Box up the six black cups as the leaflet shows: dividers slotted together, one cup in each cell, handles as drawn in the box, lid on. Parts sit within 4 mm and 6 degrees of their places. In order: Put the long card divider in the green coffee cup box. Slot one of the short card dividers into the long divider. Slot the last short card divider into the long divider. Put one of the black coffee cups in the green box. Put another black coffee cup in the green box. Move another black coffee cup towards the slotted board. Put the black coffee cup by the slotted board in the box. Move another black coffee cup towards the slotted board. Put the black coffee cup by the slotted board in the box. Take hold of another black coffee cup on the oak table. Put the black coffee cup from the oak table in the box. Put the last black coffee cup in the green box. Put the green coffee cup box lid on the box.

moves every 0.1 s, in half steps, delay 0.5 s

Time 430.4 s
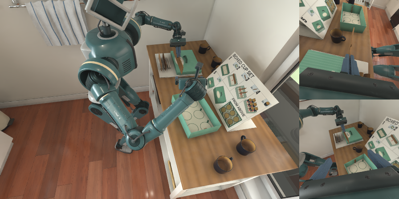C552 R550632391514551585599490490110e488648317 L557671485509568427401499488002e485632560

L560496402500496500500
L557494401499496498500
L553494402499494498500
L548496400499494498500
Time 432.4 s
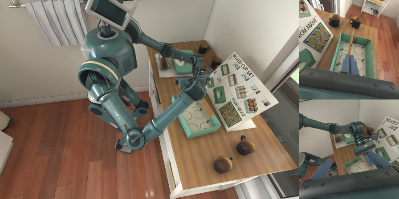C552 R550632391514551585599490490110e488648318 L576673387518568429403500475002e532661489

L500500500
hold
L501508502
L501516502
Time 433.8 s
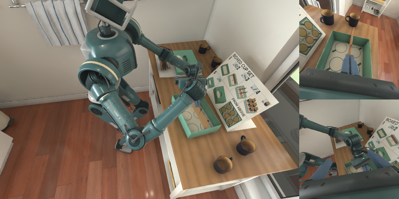C552 R550632391514551585599490490110e488648317 L572684381519567428403500474002e528667485

hold
hold
L500502500498500501512
hold
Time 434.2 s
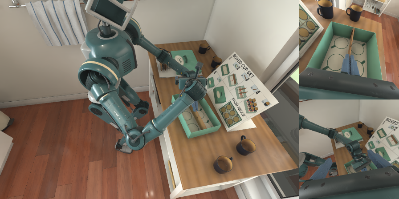C552 R550632391514551585599490490110e488648317 L572695381519567428403500474002e525669485

hold
hold
R494496496503502497500 L500490500
R477484482513506490500 L500464500
R458472464522512481500 L495440509
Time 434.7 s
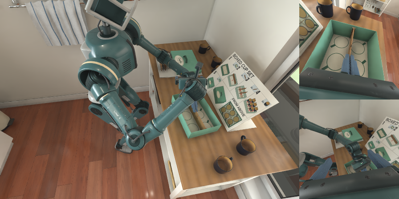C552 R550632391514551585599490490110e488648317 L572695381519567428403500474003e525669485

R443464449534516472500 L481432532500502500500
R436462443536520469500 L468442558e497496554
R431470438528524475500 L459462577500504500500
R432482436519526483500e363522482 L453478582500504500503
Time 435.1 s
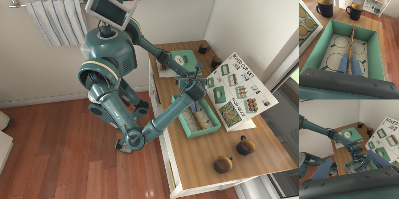C552 R550631390516549586599489488110e484650316 L572694381519567428403500474014e526669485

R439500435515528489500e378546510 L454486584501504502500
R447516438515530494500e397574543 L456486578501504502500
R455538432513534501500e400578561 L455486581
R464560428514534511500 L451484587500504500500
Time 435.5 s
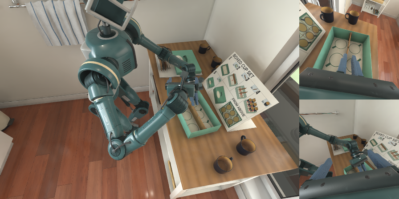C552 R537624380534524591592474472110e459656307 L568681389519567428403500475014e526667496

R472580431516530521500 L447484593500506500500
R479594437520526531500 L446484596500506500503
R482602444522522534500 L448486595501504502500
R484606448522518536500 L449486597501504502500
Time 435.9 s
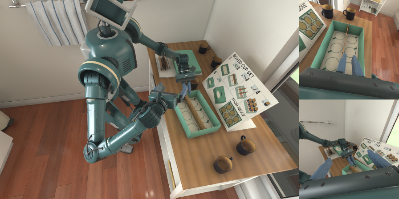C552 R525625366555511583582472450110e435669314 L558678406517567427403500477017e521667513

R482606458522516534500 L451488598501506502500
R478606466521514532500 L454490599
R475602472519512533500 L459494595500504500503
R475592478518510531500 L463498586500506500500
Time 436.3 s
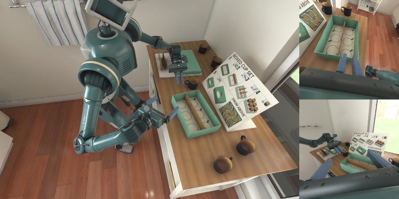C552 R519642353569512571572492431110e417676326 L548674425515567427402500480020e510661533

R476584484517510528500 L470500576499506503500
R473586488518510527500 L476504580499506503500e454310520
R468590488519508529500 L481506587e447342504
R465594489520508531500 L488508597e436396498
